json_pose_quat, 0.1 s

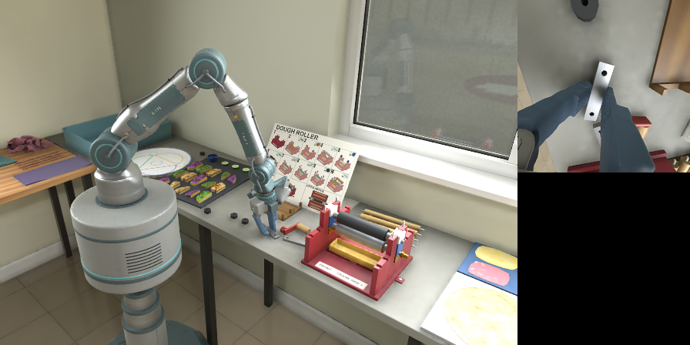R -219 -454 13, 1 -17 -99, 3 -99 17, 21. Base. Camera -1252 244 838, 77 -48 -43, -53 -85 0
{"arm": {"position": [-0.219, -0.454, 0.013], "rotation": [0.084, 0.996, 0.015, 0.002], "gripper": 0.021}, "base": [0.000, 0.000, 0.000]}

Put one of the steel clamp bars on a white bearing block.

{"arm": {"position": [-0.221, -0.455, 0.035], "rotation": [0.084, 0.996, 0.019, 0.003], "gripper": 0.010}}
